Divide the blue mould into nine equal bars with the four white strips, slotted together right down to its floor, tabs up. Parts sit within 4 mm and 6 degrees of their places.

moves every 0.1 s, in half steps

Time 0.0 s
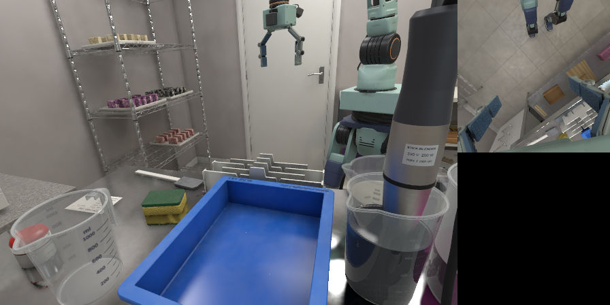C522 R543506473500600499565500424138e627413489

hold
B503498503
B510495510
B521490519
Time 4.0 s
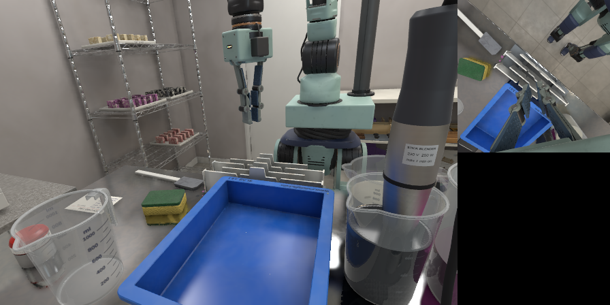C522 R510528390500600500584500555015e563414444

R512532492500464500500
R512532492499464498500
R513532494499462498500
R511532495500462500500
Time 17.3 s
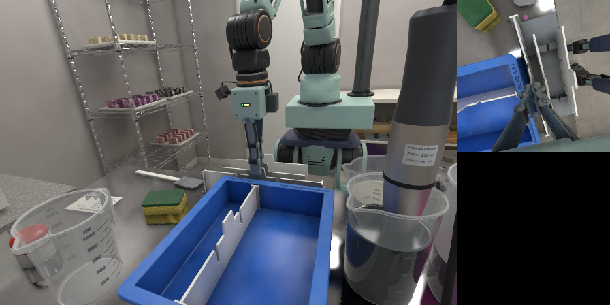C522 R510554374500600500539500592003e549424424

hold
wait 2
R500470500
R500440500500502500500
R500424500500508500500
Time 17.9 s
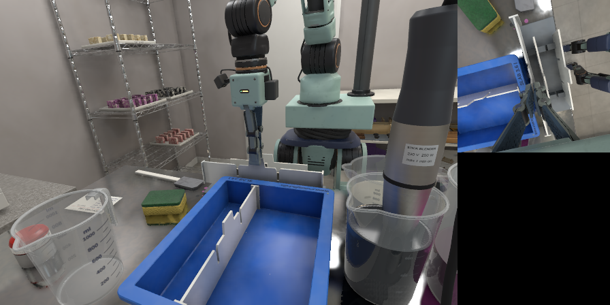C522 R510546374500600500540500592003e551422427

R499428498500516500500
R499446489502524499500
R500462480502532499500
R500474471500536500500
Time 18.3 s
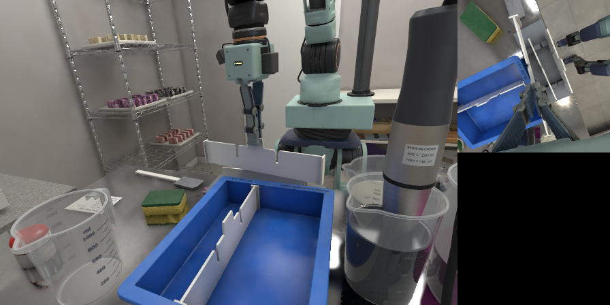C522 R510535371500600500558500582003e555419430

R500480467500534500500
R500486462500534500500
R499494459500534500500
R499496459498536501500
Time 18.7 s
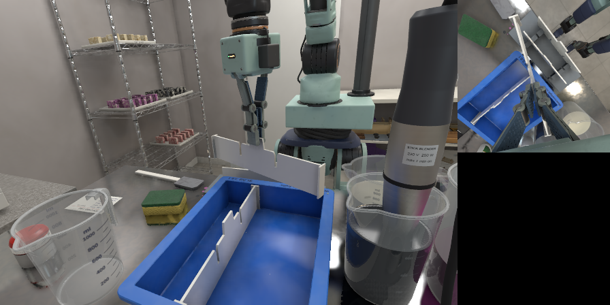C522 R510532362501600500577499564003e555421426

R499498461498534501500
R500498458498534501500
R500502458500534500500
R500502458500534500500
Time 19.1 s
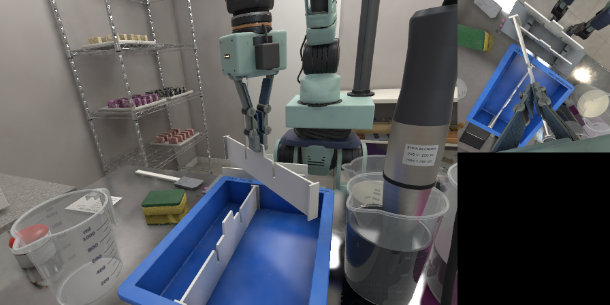C522 R510532353501600500591499541003e554425420

R499500461499534503500
R501500460498534501500
R499500461498534501500
R499500459500534500500
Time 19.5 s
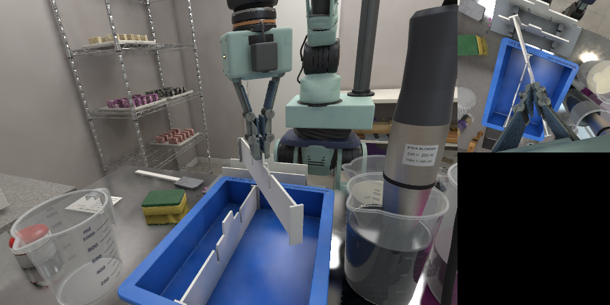C522 R509532344500600500599500516003e554428413

R500500458500534500500
R501500460498534501500
R499500461498534501500
R499500461498536501500
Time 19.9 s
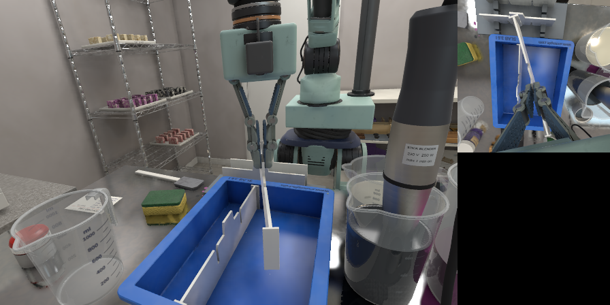C522 R510532336500600499599499489003e554433406

R500502458500536500500
R500500458500534500500
R499500461498532501500
R500500462498526501500
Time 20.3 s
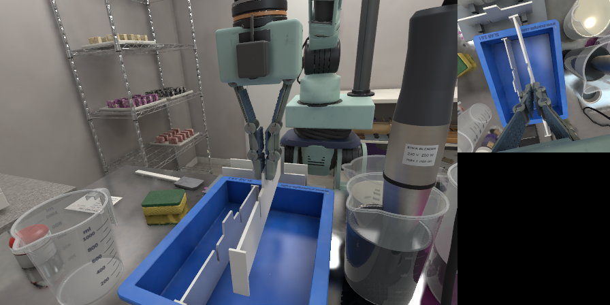C522 R510532327500600499594499465003e554439400

R498500468498518501500
R500500480500510500500
hold
hold
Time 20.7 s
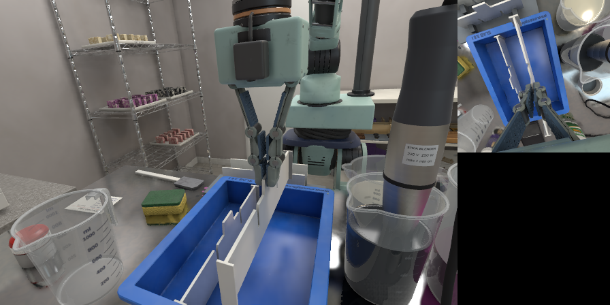C522 R510532323500600500591499459003e554443396

hold
R500514500
R501530502500498500500
R503530501
